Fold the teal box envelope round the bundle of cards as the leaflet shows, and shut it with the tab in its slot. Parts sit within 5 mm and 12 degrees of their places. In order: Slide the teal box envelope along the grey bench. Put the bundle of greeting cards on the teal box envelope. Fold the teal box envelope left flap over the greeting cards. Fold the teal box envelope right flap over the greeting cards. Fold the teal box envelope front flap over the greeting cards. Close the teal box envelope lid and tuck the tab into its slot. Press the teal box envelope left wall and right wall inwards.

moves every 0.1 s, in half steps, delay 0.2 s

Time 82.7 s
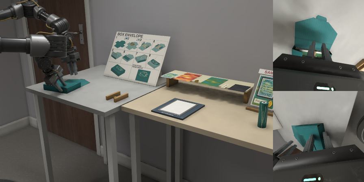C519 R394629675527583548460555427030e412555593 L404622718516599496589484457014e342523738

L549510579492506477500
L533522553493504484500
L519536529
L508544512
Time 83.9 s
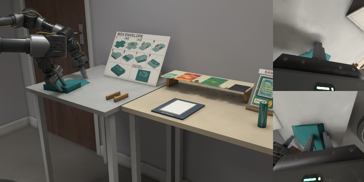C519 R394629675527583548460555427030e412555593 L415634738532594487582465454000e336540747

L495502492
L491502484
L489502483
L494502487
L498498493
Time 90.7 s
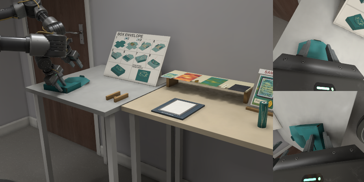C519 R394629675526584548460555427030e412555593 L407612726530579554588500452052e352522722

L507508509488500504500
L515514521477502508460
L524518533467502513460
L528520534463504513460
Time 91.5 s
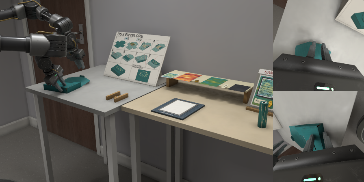C519 R394629675526584548460555427030e412555593 L412617732522592531587496451012e347525732

L510540506460500515500
L509542505463500513500
L505548498466500515500
L502548490472500513500
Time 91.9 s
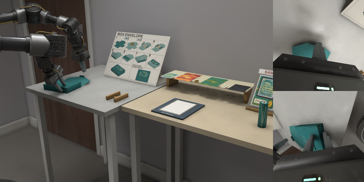C519 R394629675526584548460555427030e412555593 L415624734513599505587491452000e348533732

L498532484482502508500
L495510485490500505500
L493490491492500503500
L493482491492500505500
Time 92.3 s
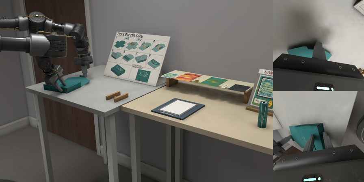C519 R394629675526584548459555427030e412555593 L415632733504599485588489454000e354545723

L495474490492500505500
L496472488492500505500
L494472487
L492476486
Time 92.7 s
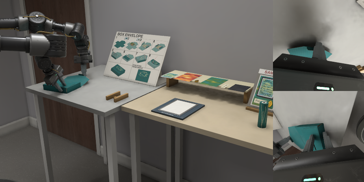C519 R394629675526584548460555427030e412555593 L414629731502598480588489454000e354544722

L489486479
L487494472
L489500474
hold
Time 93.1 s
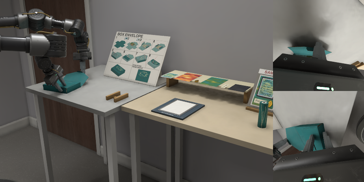C519 R394629675526584548460554426030e412555593 L413624729501598478588489455000e353540724

hold
hold
hold
hold
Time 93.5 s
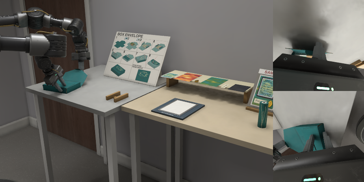C519 R394629674526584548460554426030e412555593 L412624726500597478588489455000e352538727

L495504490
L492506477
L487512467
L485516462
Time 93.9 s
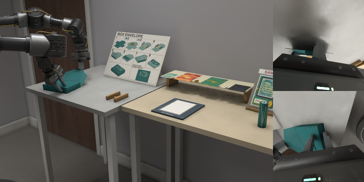C519 R394629674526584548460554426030e412555593 L411624725501598478589489455000e351538727

L487516463
L487518461
L489506468
L489498468
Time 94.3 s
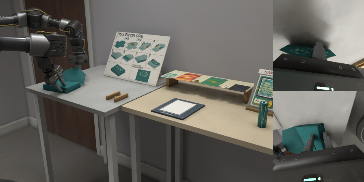C519 R394629675526584548460554426031e412555593 L408627718500597478588490455000e349539731

L489486472505500498500
L488478476511500494500
L485470479514500486500
L476468478512500479500
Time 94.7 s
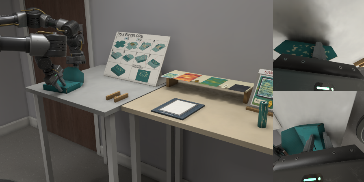C519 R394629675526584548460554426030e412555593 L406626712501598480588490454000e348538734

L468468477513498471500
L460468476513498466500
L452470473512500464500
L447474471508502462500
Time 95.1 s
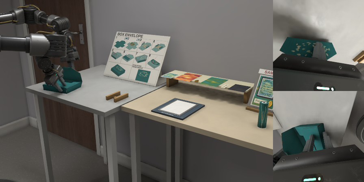C519 R394629675526584548460554426030e412555593 L401619708517598490586480454000e340534742

L445484470505504464500e454500542
L447496471503506465500
L457510477502506467500
L469518481501506470500
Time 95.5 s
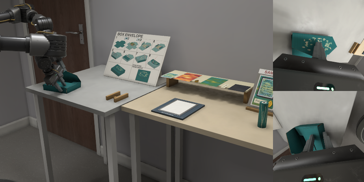C519 R394629675526584548460554427031e412555593 L391615702541591496578462451000e330533752

L479524488502506473500
L487524491503506475500
L492524493501506481500
L496522494501504487500
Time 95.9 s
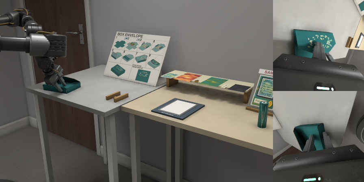C519 R394629675526584548460554426031e412555593 L385618698559580495567447447000e324540758

L499516497500502494500
hold
hold
hold
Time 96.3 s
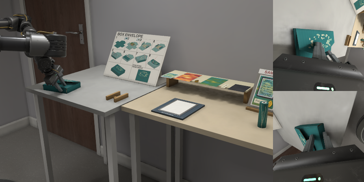C519 R394629675526584548460554426031e412555593 L384621697565575494561443446000e320549760

L503502503
L503504508
L503506508
L502506505
L501506503
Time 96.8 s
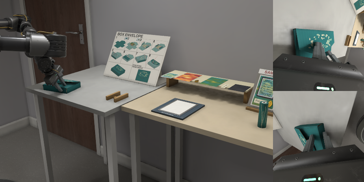C519 R394629675526584548460555427031e412555593 L385622698565576494561443446000e319549761

L502506501
L502508501
L502508501
hold
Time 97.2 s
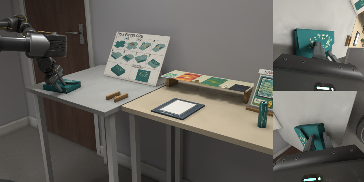C519 R394629675526584548460554427031e412555593 L385623699565576494561443446000e318550761

hold
L500500500
hold
hold
hold
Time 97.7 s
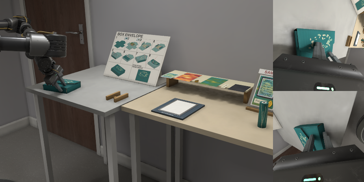C519 R394629675526584548460554427031e412555593 L385624699565576494561443446000e318551761

L499502497
L498502495
L498502495
L498502495
L499504497
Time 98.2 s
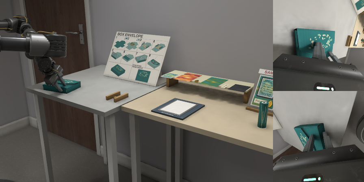C519 R394629675526584548460554427031e412555593 L385624698565575494561443446000e318551761

L500506500
L501508503
L501508503
hold
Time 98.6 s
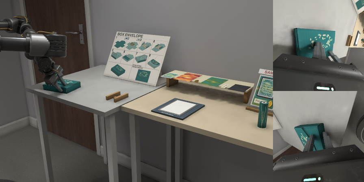C519 R394629675526584548460554427030e412555593 L384624698565576494561443445000e318552761

L501506503
hold
hold
R498488489 L498488506
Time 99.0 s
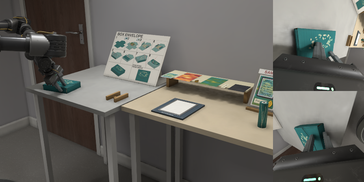C519 R394629675526584548460555427031e412555593 L385625698565575494561442446000e318553761

R495474474499498502500 L492470510501500503500
R498452454500496506500 L483446517503498510500e515420499
R505436438498494512540 L472432523506494517540
R517428427496492516500 L466426532510492525540
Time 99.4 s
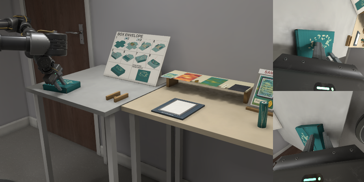C519 R393626672525584548460554426030e412553592 L384621699565576494562443445000e318550761

R522432427495492518500 L462432537513490528540
R520444443496492516500 L469446537511490526540
R513458460497494514500 L474462529509492521540
R506476479 L485482516504496512538
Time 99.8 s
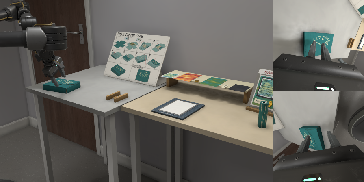C519 R397613658514587547458548423066e417543576 L377608705552585502572457446025e321529759

L495492507502498505500
hold
hold
hold
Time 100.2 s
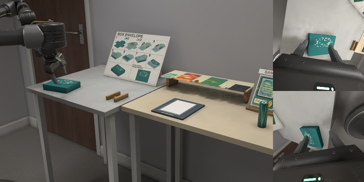C519 R398609654509588546458545422070e418540568 L374604708546589505576464447070e321521757

hold
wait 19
R511508515500500500460 L494510500500498500460
R523518530499502502500 L486522497502496501460
R537530553499504504500 L476544495503494503460
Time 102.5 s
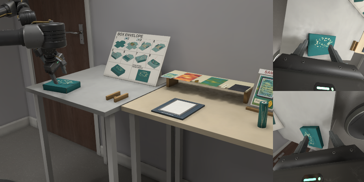C519 R398609654509588546458545422070e418540568 L375604708546589505577464447070e322521757

R548538566500504506500 L468558494503492503460
R555542575500506506500 L462566494503490503460e533522476
R555544575500506504500 L460568493503490503468e541518466
R547548567499504504500 L466568493503490503500
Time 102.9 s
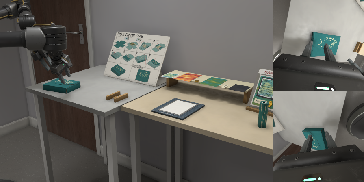C519 R404614663508589545455544422036e417544574 L370612707544589508579466449032e325526755

R536554557499504502500 L475564493503492503500
R519558535 L487554495
R504550519 L500538496502498501500
R490532509 L510518491
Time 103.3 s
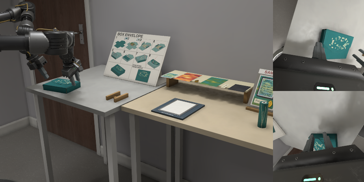C519 R413624677506590544451541423030e414551586 L364625706542590513583468454000e333532750

R479518509 L518504488
R479506509502500501500 L520498488
R484502509 L516496491
R492500505 L513496494
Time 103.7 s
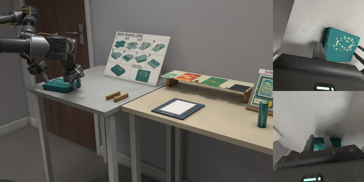C519 R412631680507589544451542423030e413556589 L365630704541590514583469455000e336536747

R495500502 L508498495
hold
hold
hold
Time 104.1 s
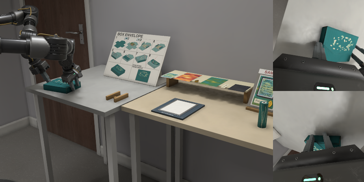C519 R410632681506589545451542424030e412557590 L368630703541590514584469455000e337536746

R503482497 L494492504
R507464488 L486482508
R504442467496500500500e512448479 L482460514
R492430448491500501540e514438469 L483442517503498499540
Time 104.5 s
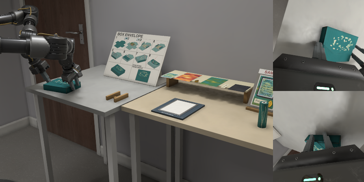C519 R411630681506589545451542424030e413556590 L367629703541590514583469455000e337536746

R480424436489498500500 L489426517503498497540e484416496
R473426432489498502500 L495422513505498498540e486396486
R474442441490498503500 L499436508503500499540e482414486
R481458456493498502500 L500456506502500501540e483444494
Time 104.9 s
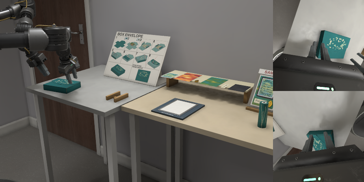C519 R409616671506591540451538421043e415546584 L364617707542589516583468455022e334525747

R488478476 L500478504500500500526e489478500
Le496492499
hold
hold
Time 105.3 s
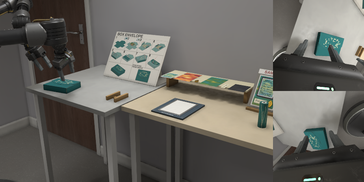C519 R405609663505593537452535420070e416538579 L364609708543589517583468455070e331513746

hold
hold
R500500500
hold
hold
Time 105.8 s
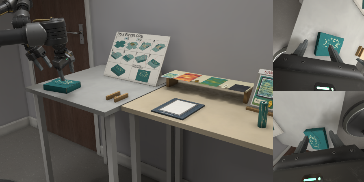C519 R405609663505593537452534420070e416538579 L364609708543589517583468455070e331512746

hold
hold
hold
hold
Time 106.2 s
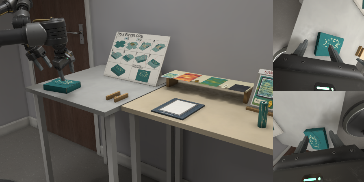C519 R405609663505593537452534420070e416538579 L364609708543589517583468455070e331513746

hold
hold
hold
hold
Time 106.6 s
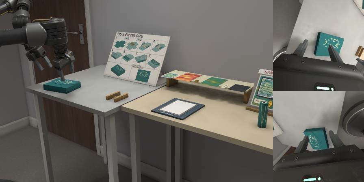C519 R405609663505593537452534420070e416538579 L364609708543589517583468455070e331513746

done
